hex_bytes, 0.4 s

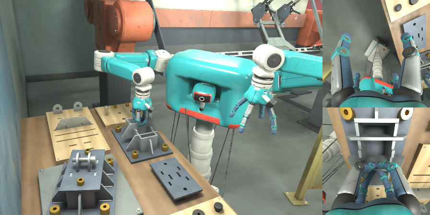R -51 537 969, -1 100 1, -95 -1 31, 5, tips 0 -8 122, 9 0 122, 0 10 122, -10 0 122. L 323 375 725, 0 100 0, -68 0 -73, 126, tips 0 73 123, 73 0 123, 0 -73 123, -73 0 123. Base. Camera 616, 3 43 90, 100 -7 0

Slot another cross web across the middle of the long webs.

7F6801882800800800FFF800800800800800800800800800800800800800800800800800800000800800800800800800800800800800800800800800800
